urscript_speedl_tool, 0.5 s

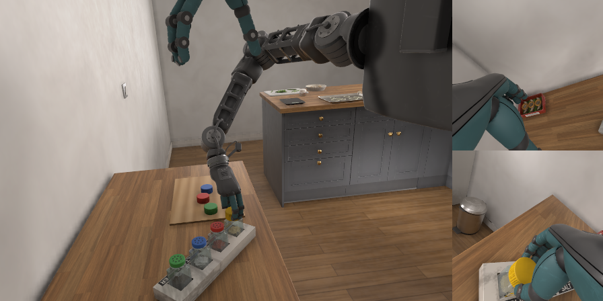R -12 488 797, 1 100 0, 32 0 -95, 38, tips 16 21 124, 25 75 125, 6 75 125, -10 43 56. L -11 18 448, 0 100 0, 90 0 44, 96, tips 15 12 123, 21 -106 124, 4 -106 125, -13 -107 122. Base. Camera 591, -2 35 94, 100 6 0

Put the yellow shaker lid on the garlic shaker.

speedl(in_tool([0.001, -0.001, 0.000, 0.00, 0.00, 0.23]), a=5) # right
rq_move(150) # right
set_thumb([-0.005, -0.067, 0.021]) # right
set_index([0.006, 0.040, 0.008]) # right
set_middle([0.001, 0.035, 0.009]) # right
set_ring([0.000, 0.000, 0.000]) # right
speedl(in_tool([0.000, 0.000, 0.000, 0.00, 0.00, 0.00]), a=5) # left
rq_move(0) # left
set_thumb([0.000, 0.000, 0.000]) # left
set_index([0.000, 0.000, 0.000]) # left
set_middle([0.000, 0.000, 0.000]) # left
set_ring([0.000, 0.000, 0.000]) # left
set_base([0.000, 0.000, 0.000])
